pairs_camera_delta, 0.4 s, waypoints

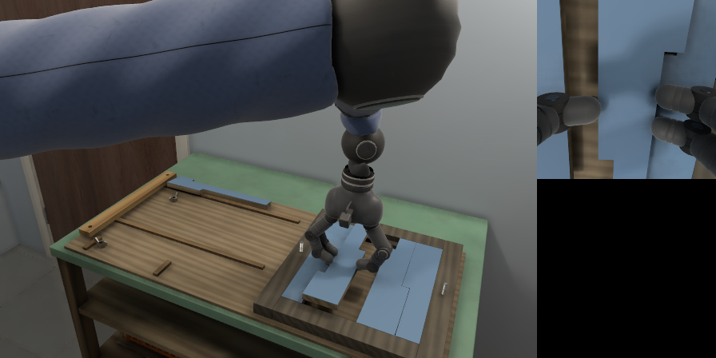R 158 172 933, -4 90 43, -90 -23 38, 43, tips 0 -33 160, 15 33 161, -15 33 161. Base. Camera 648, 1 -88 -47

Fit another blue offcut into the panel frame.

position x=+2 y=+6 z=+8 rotation rx=+0.1 ry=+0.0 rz=+0.0 grip=-15 thumb thumb_x=+0 thumb_y=+9 thumb_z=-3 index index_x=+0 index_y=-7 index_z=-2 middle middle_x=+0 middle_y=-7 middle_z=-2 | base forward=+0 left=+0 turn_left=+0.0
